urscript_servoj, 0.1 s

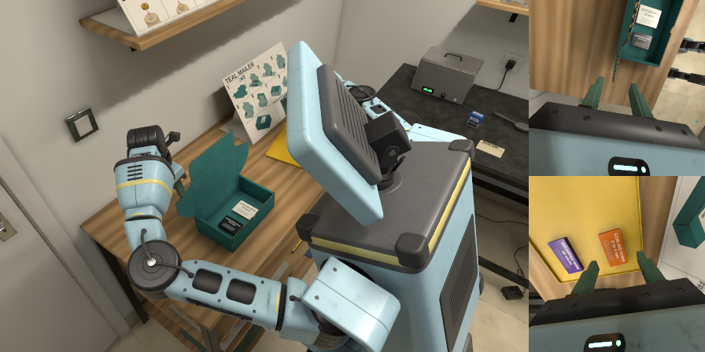R joints 109 43 -95 32 95 -82 -112, 612 -547 874, -1 0 -100, 98 19 -1, 68. L joints 120 28 -78 74 99 -96 -42, 593 147 1059, 0 -21 -98, -100 -1 0, 45. Torso joints 420. Base. Camera 1 549 1802, 40 -57 -72, -81 -58 1
servoj([1.9089, 0.7496, -1.6561, 0.5517, 1.6597, -1.4368, -1.9628]) # right
rq_move(99) # right
servoj([2.0969, 0.4932, -1.3695, 1.2920, 1.7200, -1.6688, -0.7283]) # left
rq_move(152) # left
set_torso([0.420])
set_base([0.000, 0.000, 0.0000])

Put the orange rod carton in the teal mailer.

servoj([1.9084, 0.7462, -1.6559, 0.5480, 1.6559, -1.4340, -1.9669]) # right
set_base([0.000, 0.000, -0.0005])
